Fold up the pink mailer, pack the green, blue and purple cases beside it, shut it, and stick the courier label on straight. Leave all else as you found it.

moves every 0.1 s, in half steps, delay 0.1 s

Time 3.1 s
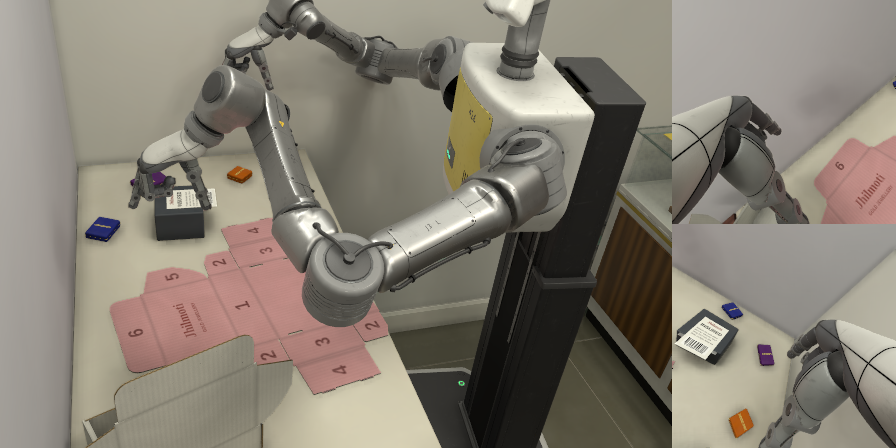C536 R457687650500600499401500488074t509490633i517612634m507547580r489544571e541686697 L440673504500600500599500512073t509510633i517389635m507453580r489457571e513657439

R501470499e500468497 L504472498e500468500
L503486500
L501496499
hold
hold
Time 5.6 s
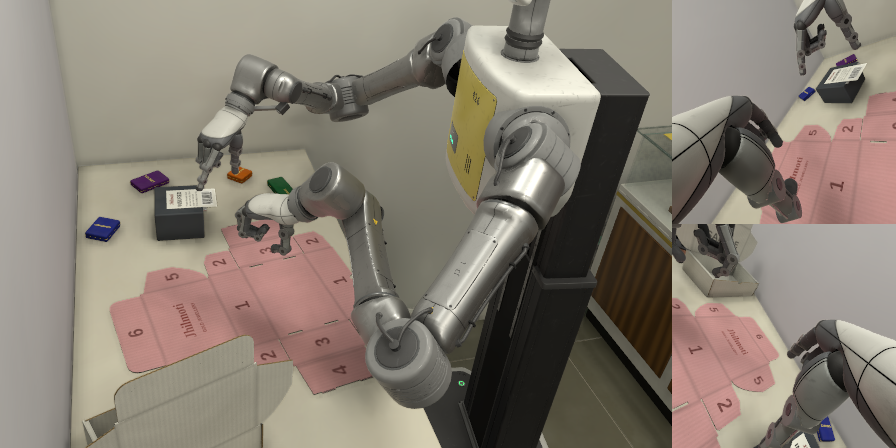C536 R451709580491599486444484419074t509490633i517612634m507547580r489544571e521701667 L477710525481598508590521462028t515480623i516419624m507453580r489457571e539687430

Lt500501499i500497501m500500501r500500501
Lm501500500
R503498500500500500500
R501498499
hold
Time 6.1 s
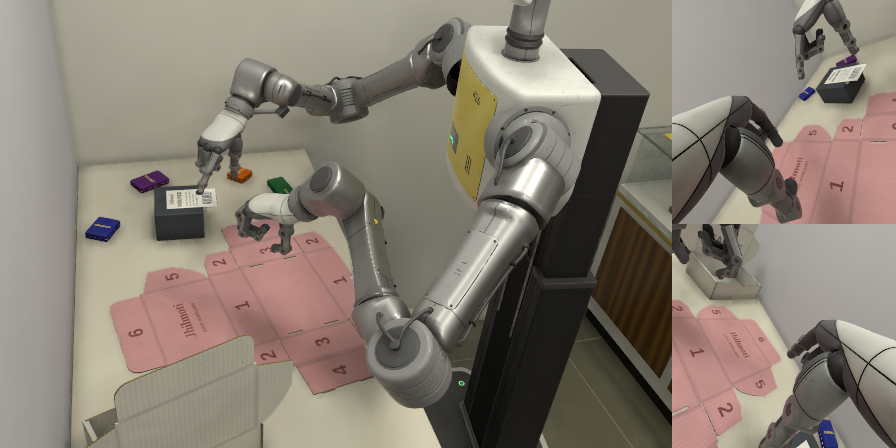C536 R451710577490598485446483417074t509490633i517612634m507547580r489544571e520701666 L477710525481598508590521462028t515480622i517418624m507453580r489456572e539687430

hold
Le508526512
Le522566533
Le533590550
Le535594563
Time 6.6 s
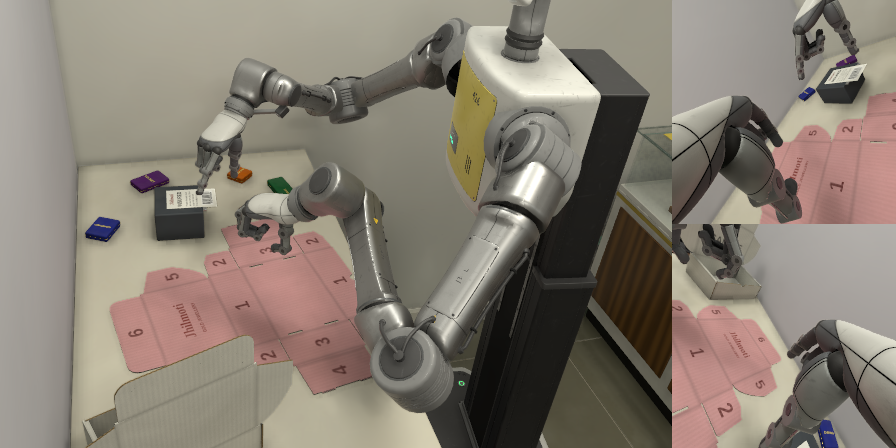C536 R451710577490598485446483417074t509490633i517612634m507547580r489544571e520701666 L477710525481598509590521462028t515480622i517418624m507453580r489456572e541694433

Le534592573
Le533586583
Le533580593
Le532572600
Le526558595
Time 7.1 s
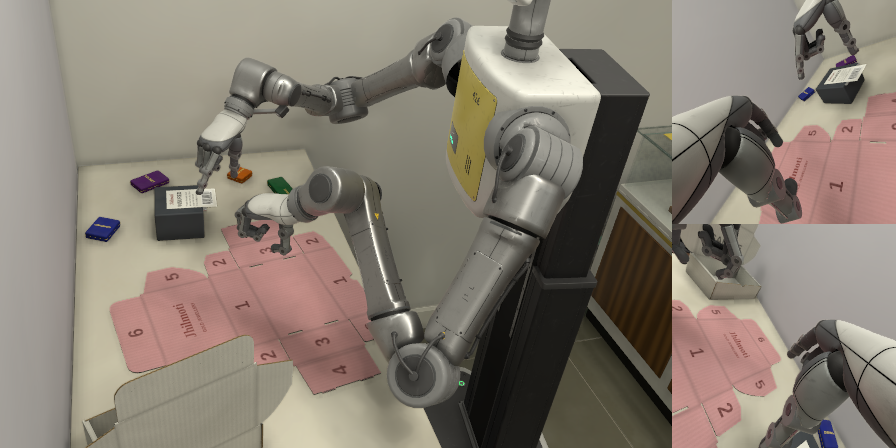C536 R451710577490598485446483417074t509490633i517612634m507547580r489544571e520701666 L477710525481598509590521462028t515480622i517418624m507453580r489456572e551718453

Le513530557
hold
hold
hold
hold
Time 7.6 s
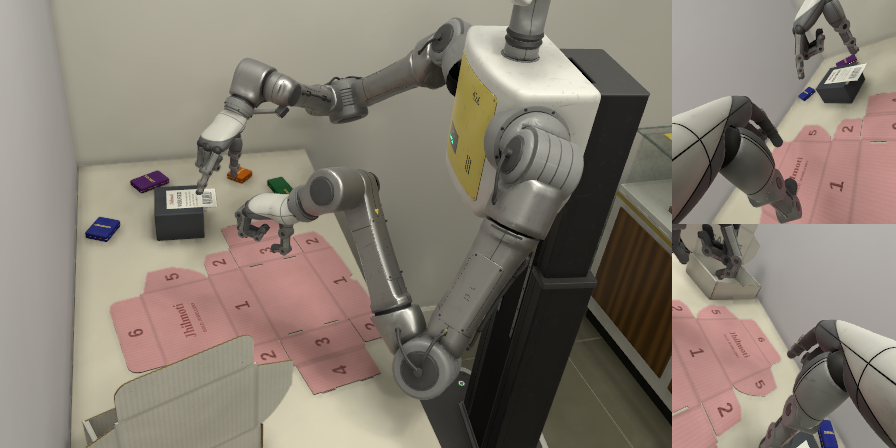C536 R451710578490598485446483417074t509490633i517612634m507547580r489544571e520701666 L477710525481598508590521462028t515480622i517418624m507453580r489456572e555726466

hold
B498498503
B491491512
L503498500 B481482526
B471472539
B464464549
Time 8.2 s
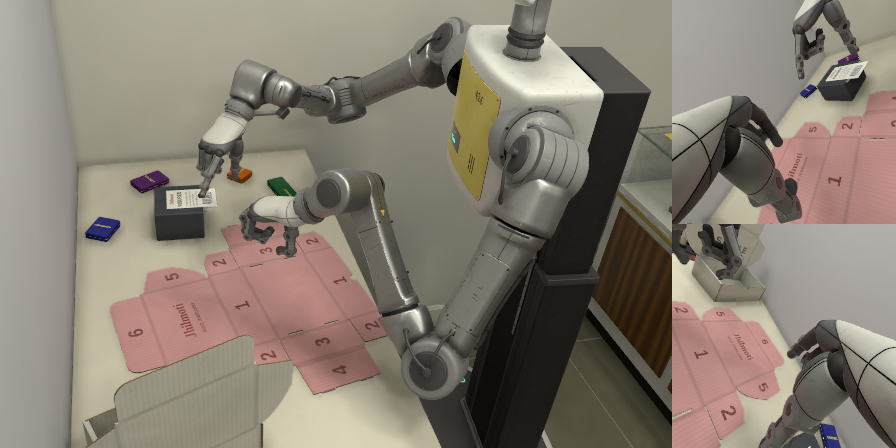C536 R453710575491599485449483415074t509490633i517612634m507547580r489544571e520701667 L481711524481598508592521465028t515480622i517418624m507453580r489456572e562726468

B460460554
B459459556
B461460555
B466465549
B472473538
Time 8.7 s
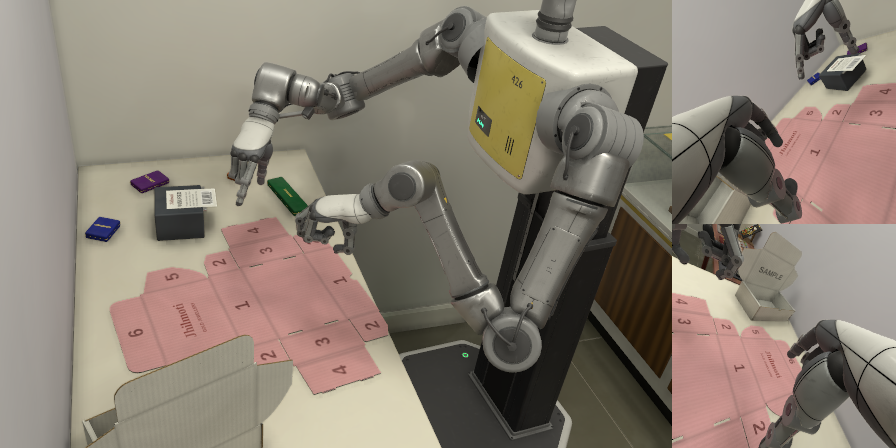C536 R471710570494598484468482407074t509490633i517612634m507547580r489544571e517701672 L509710526479598503596521484028t515480622i517418624m507453580r489456572e598726486

B481482525
B492492512
hold
hold
hold
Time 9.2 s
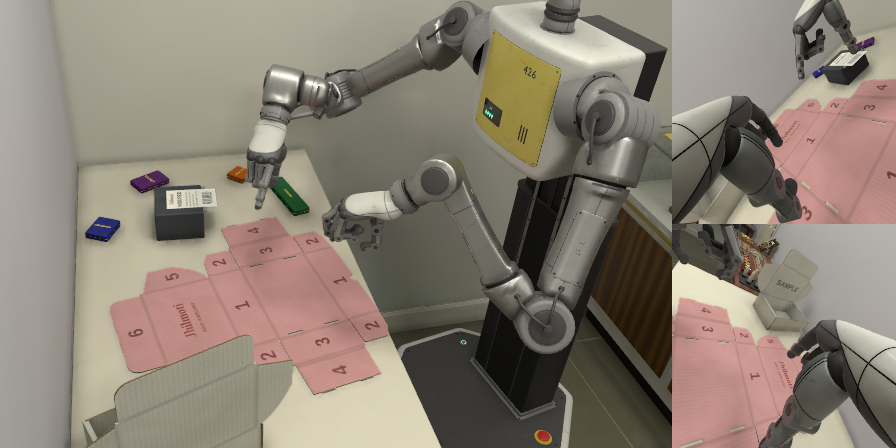C536 R477710568496598483475483405074t509490633i517612634m507547580r489544571e515701673 L519710527479598502597521493028t515480622i517418624m507453580r489456572e611726495

hold
hold
hold
hold
hold
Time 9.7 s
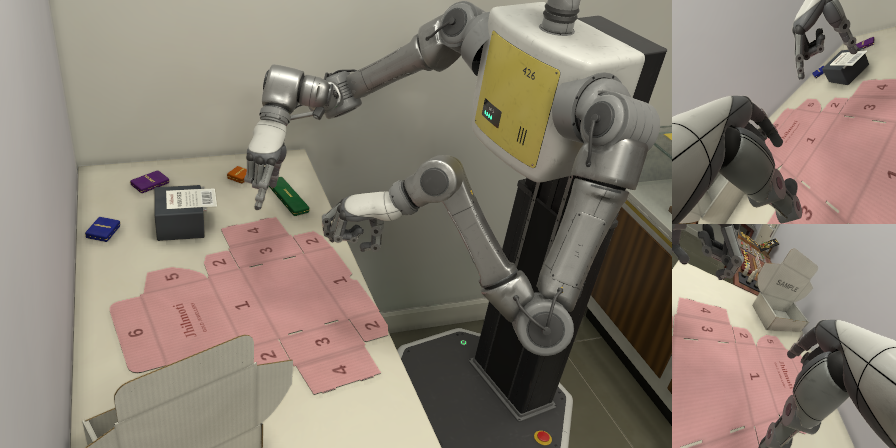C536 R477710568495598483475482405074t509490633i517612634m507547580r489544571e515701674 L519710527479598502597521492028t515480622i517418624m507453580r489456572e611726495

hold
hold
hold
hold
hold
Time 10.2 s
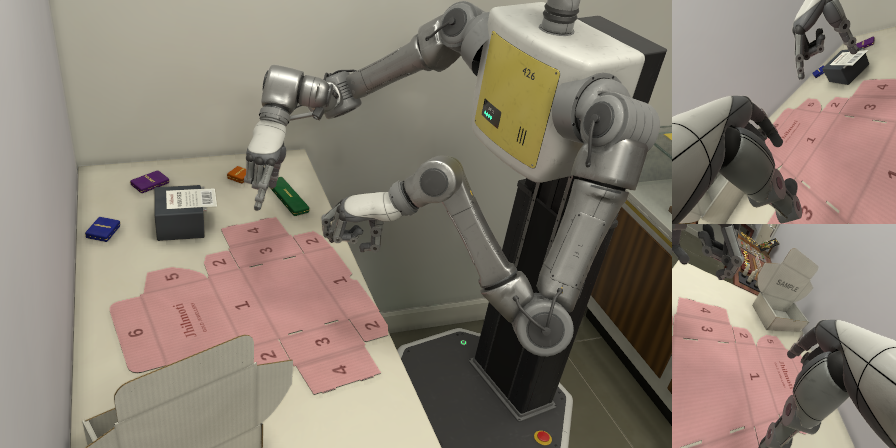C536 R477710568496598483475483405074t509490633i517612634m507547580r489544571e515701674 L519710527479598502597521492028t515480622i517418624m507453580r489456572e611726495

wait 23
R503524484503488500500 L509532529499502499500
R504550469507476501500 L516566557500506497500
R505560464507472501500 L520580568501508496500
R506560463507472501500 L520580565498508496500
R505560461507474501500 L520580568498506496500
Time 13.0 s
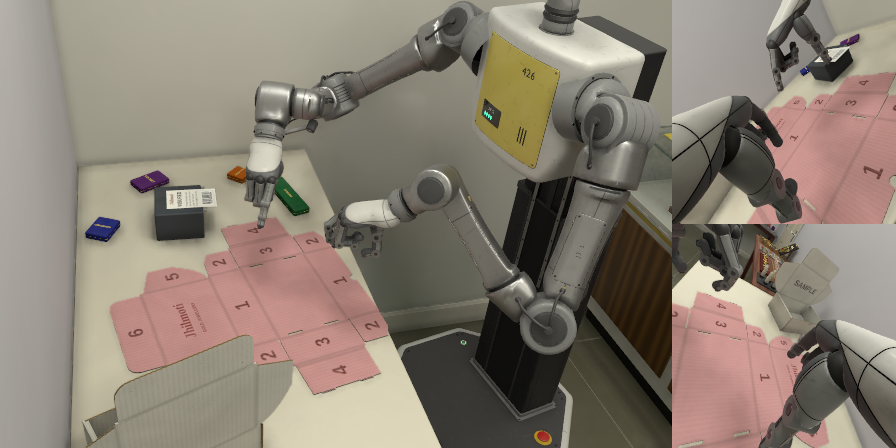C536 R477717564497599486487486402074t509490633i517612634m507547580r489544571e513701670 L521719535481598502598519490028t515480622i517418624m507453580r489456572e617730502

R503560463507474501500 L518578567501506496500
R505558464507472501500 L518576564501508496500
R506558463507472501500 L518574558500508497500
R505558464507474501500 L514562542
R506560463507474501500 L509552524501502499500
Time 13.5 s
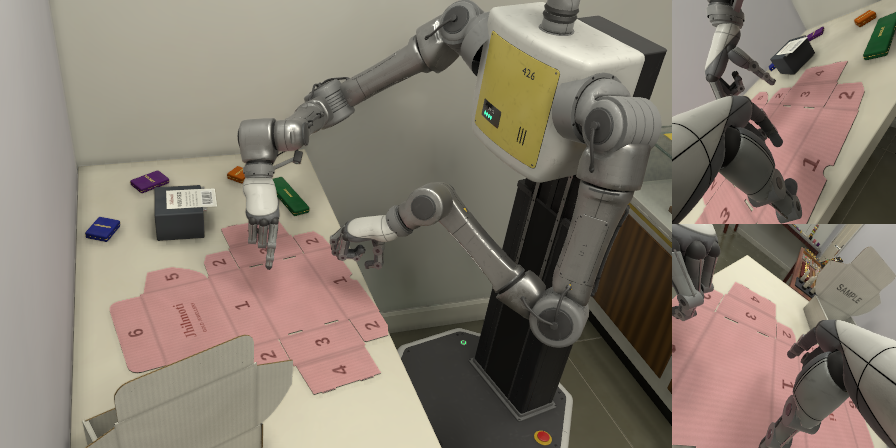C536 R479735554500600493513493401074t509490633i517612634m507547580r489544571e510701658 L525741553486599502597515483028t515480622i517418624m507453580r489456572e627735512

R506560463507472501500 L505542507
R504556466507474501500 L503538500500500500500
R503548476504482501500 L501536499
R503542487501490501500 L503534500
R504536496 L504520501
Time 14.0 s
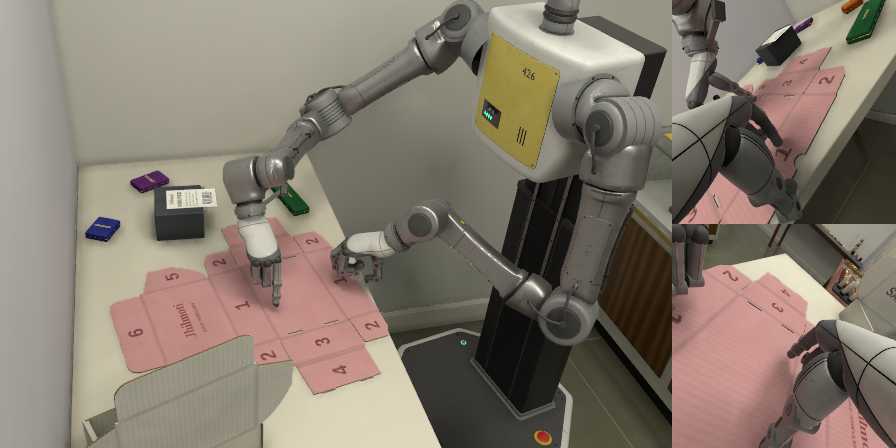C536 R479753544501600500538500408074t509490633i517612634m507547580r489544571e508700643 L526756557487599502597514482028t515480622i517418624m507453580r489456572e632736515

R503532500
R501532501
Rt500502501 Lt499503502
Rt500503501 L496508499
Lt499504502
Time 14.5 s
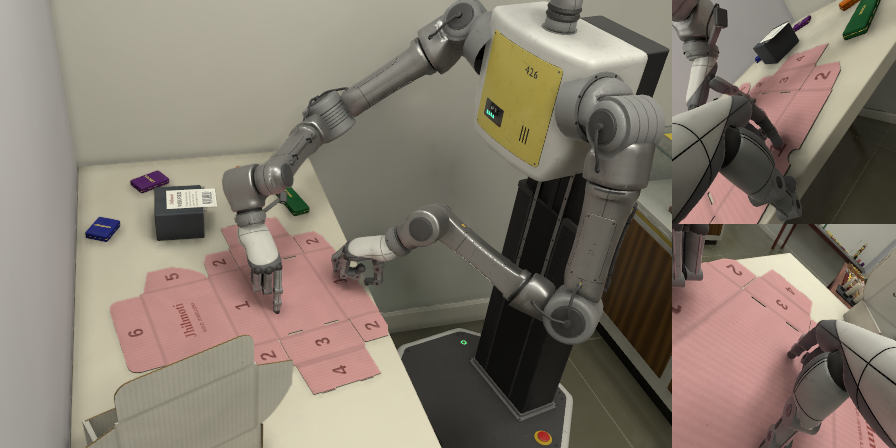C536 R480755543500600498540498408075t508488632i516612634m507547580r489544571e509701641 L527758558486599502597514482026t515478621i517418624m507453580r489456572e633736515

L497508497
Rt500504502 L493506496t499504502
Ri500499500 L488506492t499504503
Rt501505502i500498501 L485504490
Ri500496501 L485504490
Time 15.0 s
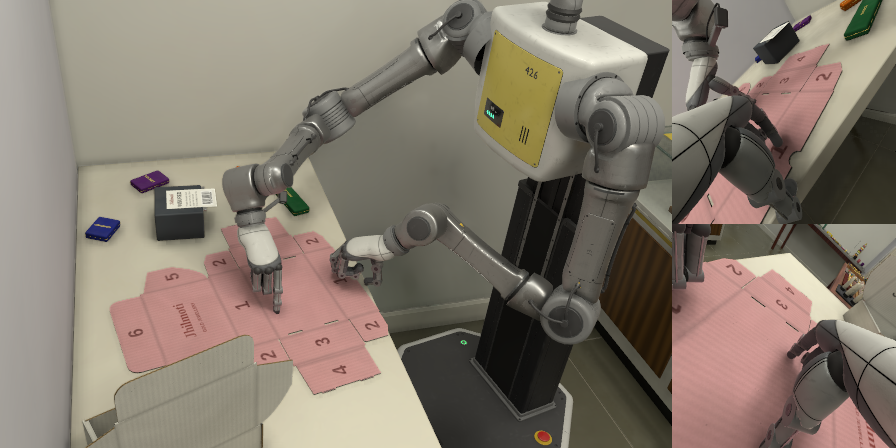C536 R480755543500600498540498408075t508488632i516612634m507547580r489544571e508701641 L526757558487599502597514482029t515481621i517418624m507453580r489456572e632736515

Rt501506502i500494502 L485504490
Ri500494502 L485504490
Rt501507502i500492502 Lt500500501
Lt500498501
Rt501508502i501491502 L494502492t501496501
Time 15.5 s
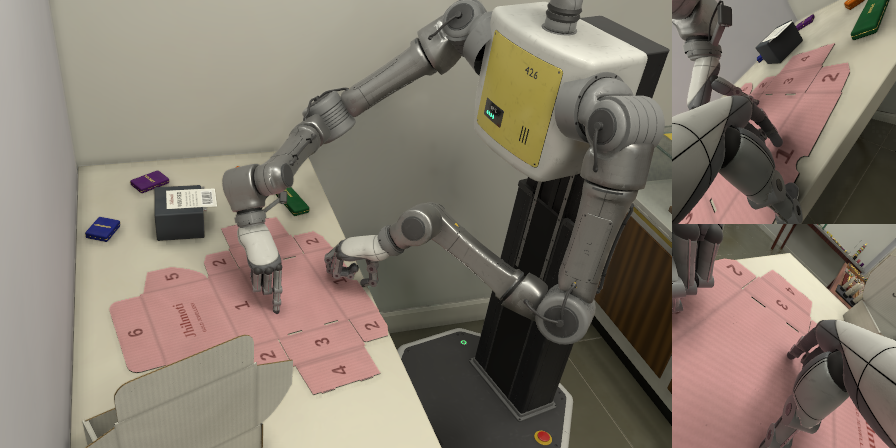C536 R480755543500600498540498408075t508488632i516611635m507547580r489544571e508701641 L523757557487599503597513482032t514485623i517418624m507453580r489456572e629736515

L494496492t501495501
Rt501509503i501490503 L494492492
Rt501510503i501488503 L495490493t501493499
L495488493t501492499
Rt502511503i502487503 L494486495t502491498
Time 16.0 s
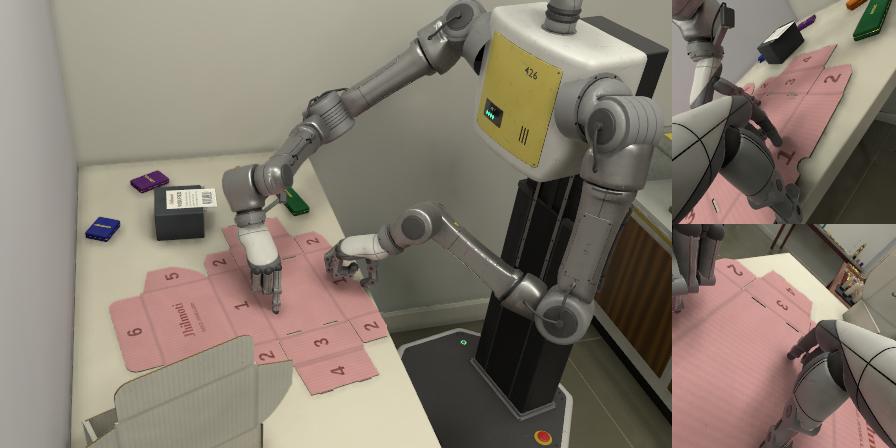C536 R480755543500600498539498408075t508487632i516610635m507547580r489544571e509701641 L523756556487599503597514482033t514485624i517418624m507453580r489456572e629736514

L493484496
Rt501512503 L491484495t502490497
L491484495
Rt502513504 L490482494t502489497
Ri503487503 L487480494t502489497
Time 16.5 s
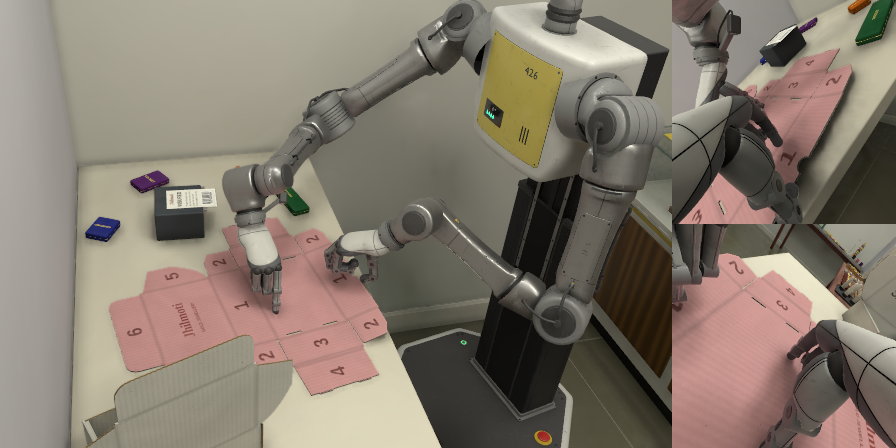C536 R480755543500600498539498408075t508487632i516610635m507547580r489544571e509701641 L523752556487599503597514482032t514484623i517418624m507453580r489456572e627736514

Rt502514504 L490480494t500501500
Rt502514504 L487476494t499505502e476492484
Rt502514504i502487503 L481472491500502500500t499505502e469490483
Rt502514504 L474472485500504500500t499503501
L466472478500506500500
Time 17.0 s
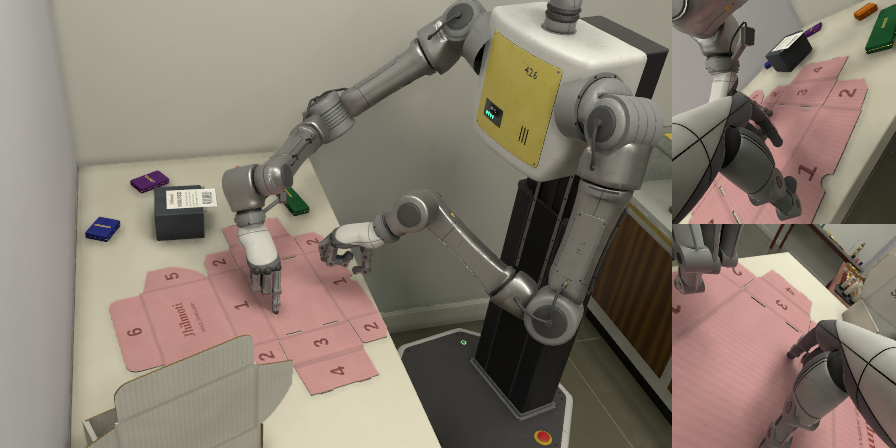C536 R479755543500600498539498408074t509488632i516611635m507547580r489544571e509701641 L520747554486599502597514482026t515478622i517418624m507453580r489456572e621734511

Rt502515504 L460480467500512500500
L456490459500516500500
L460508451500522500500
Rt502515504 L469522451501526499500
Rt502516504 L476524455501526501500
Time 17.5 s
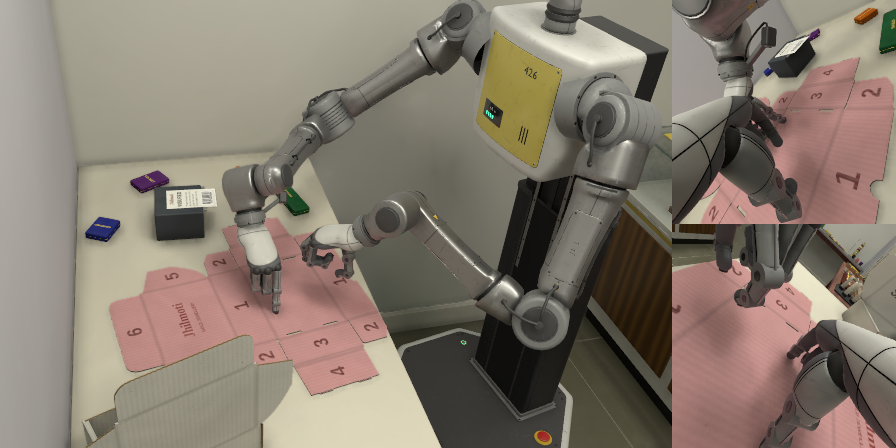C536 R479755543500600498539498408074t509489633i516611635m507547580r489544571e509701641 L509743545487599504594514469028t515480622i517418624m507453580r489456572e612728500

L486518458501522501500
L518500471501506501500
L551480484500492500500
Rt502517504 L569472489500486500500
L569472486500486500500
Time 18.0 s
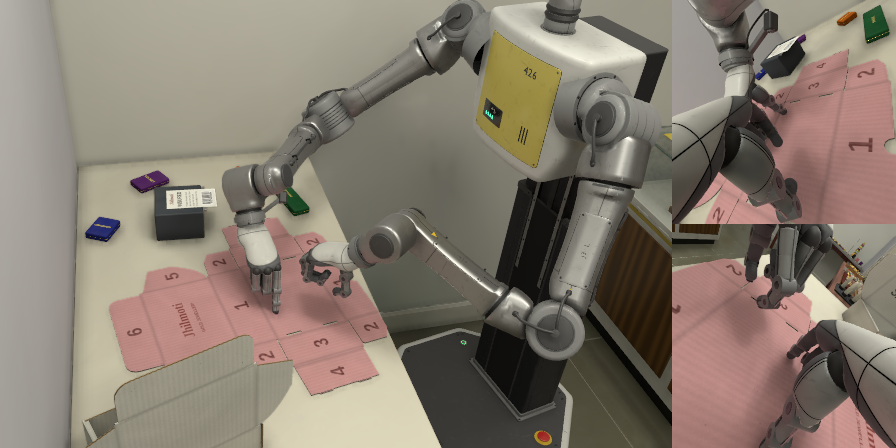C536 R479755543500600498539498408074t509489633i517611634m507547580r489544571e509701641 L511744536487599505590514458028t515480622i517418624m507453580r489456572e616723489

L566470473
L566466462501496499500
L566472452501500499500
Rt503517504 L564480449500502497500
L540490466
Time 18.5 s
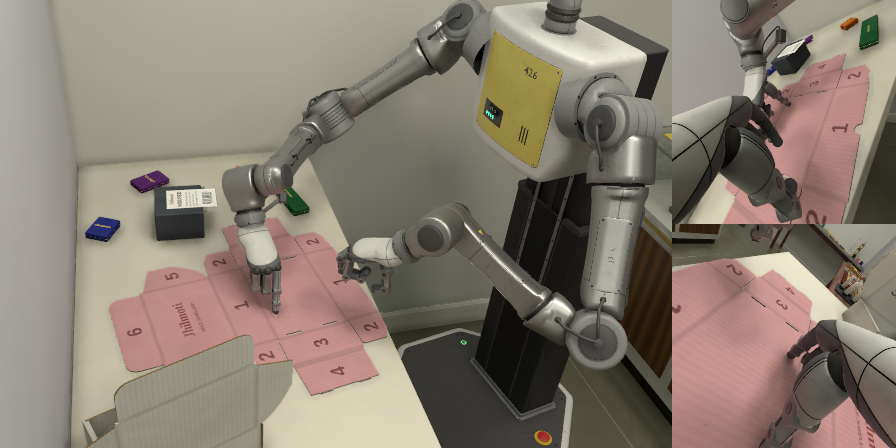C536 R479755543500600498539498408074t509489633i516611634m507547580r489544571e509701641 L530736528486599505592515464028t515480622i517418624m507453580r489456572e633722483

R503532505t503518504
L499500499
L497500500
L496502507
L483510544500492500500
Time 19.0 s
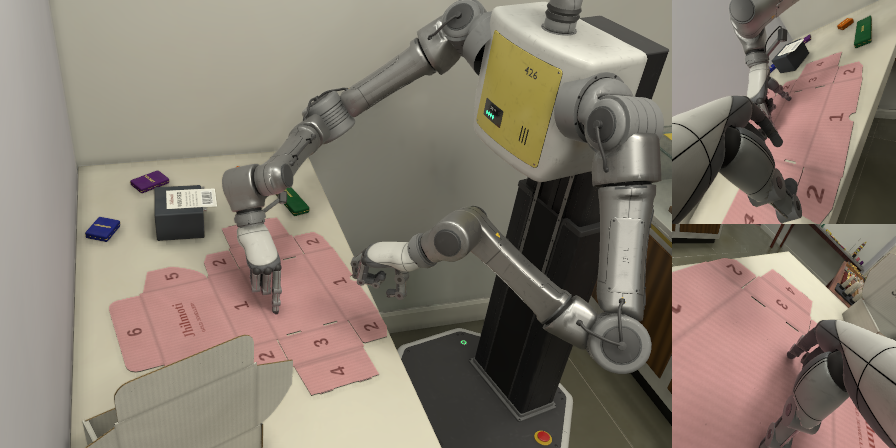C536 R479755543500600498539499408074t509489633i517611634m507547580r489544571e508701641 L535734524487599505592514464028t515480622i517418624m507453580r489456572e639720479

Rt503518504 L465516581500484500500
Rt503519504 L457516600500480500500
L460518603500480500500
L472532592500484500500
L485548577500488500500
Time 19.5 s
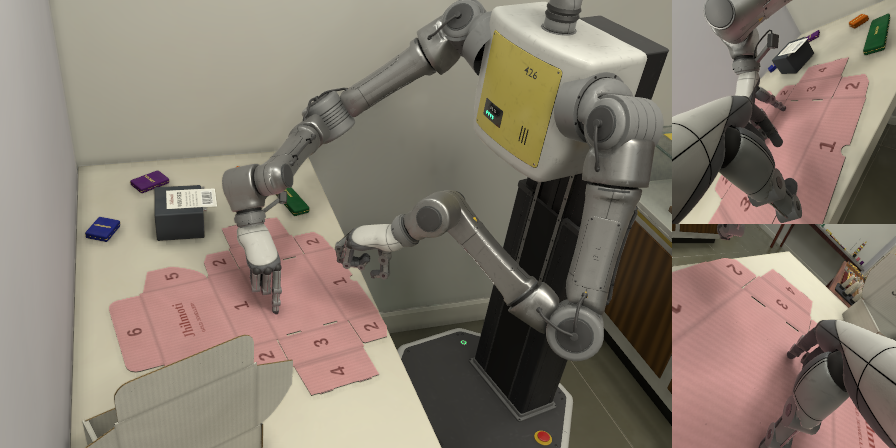C536 R479755543499600498539499408074t509489633i517612634m507547580r489544571e508701641 L527738544487599504596514476028t515480622i517418624m507453580r489456572e626731500

L502566555
L513578533
Ri501486503 L512568513
L506548502
Rt503519504 L501524499
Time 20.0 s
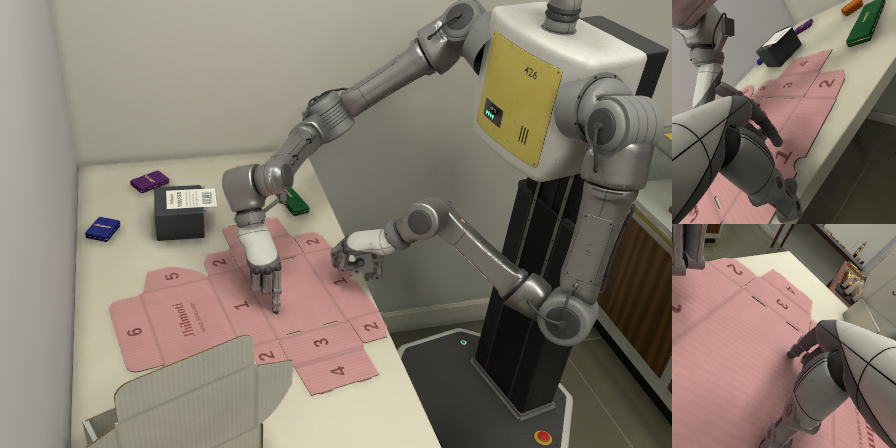C536 R479755543499600498539499408074t509490633i516612634m507547580r489544571e508701641 L527755558487599503597514481028t515480622i517418624m507453580r489456572e631736513

L500508497
hold
Lt500501501
hold
hold
Lt500502501
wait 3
Lt500502502
hold
hold
Lt499503502
Rt503520504
Ri502486503
Rt503519504 L494506495
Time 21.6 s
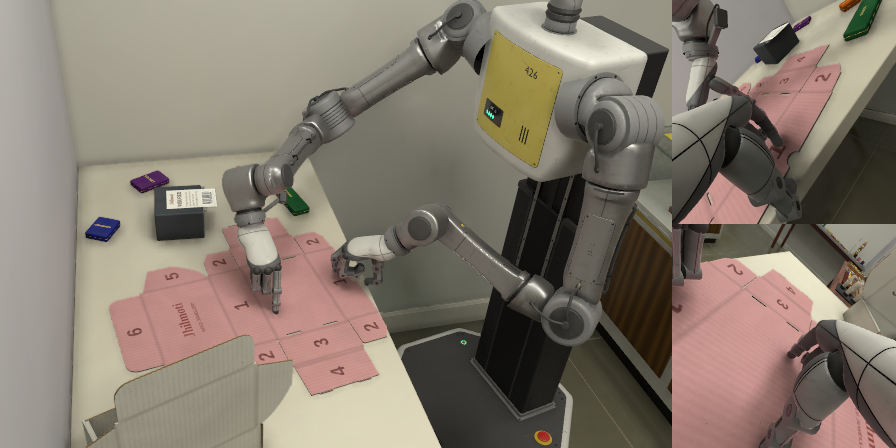C536 R479755543499600499539499408074t509490633i516612634m507547580r489544571e508701641 L527757558487599503597514481028t515480622i517418624m507453580r489456572e632736514

L490506491
Ri502486504 L487504488499500501500
Rt502518504 L485504487
L487504488500502500500
L487506488
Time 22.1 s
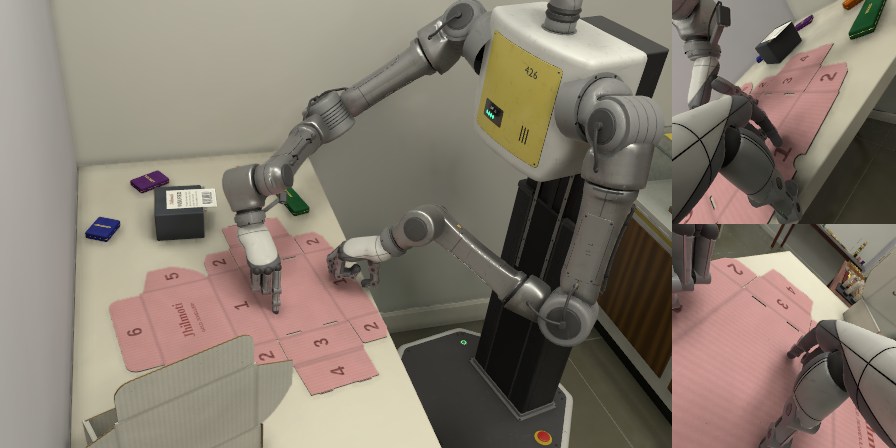C536 R479755543499600499539499408073t509490633i516612634m507547580r489544571e508701641 L525757556486599502597514481029t514482623i517418624m507453580r489456572e630736513

Rt502517504
L492504491t500498500
L495502490
L495496490t501496500
L497492492t501495500
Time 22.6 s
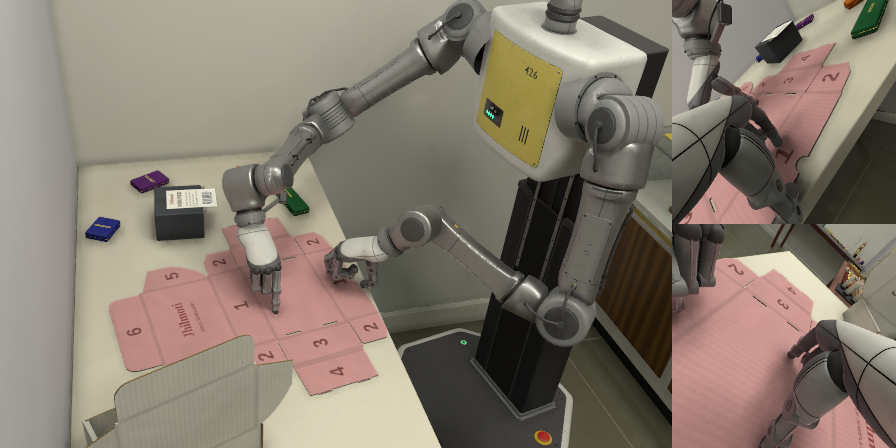C536 R479755543499600498539499408073t509490633i516612634m507547580r489544571e508701641 L523757556487599503597513481032t514484623i517418624m507453580r489456572e629735512

Rt502516504 L495488493t501494500
Ri503486504 L495486493t501493499
L494486495
L493486493t501492499
Rt502515503 L493484493t502491498
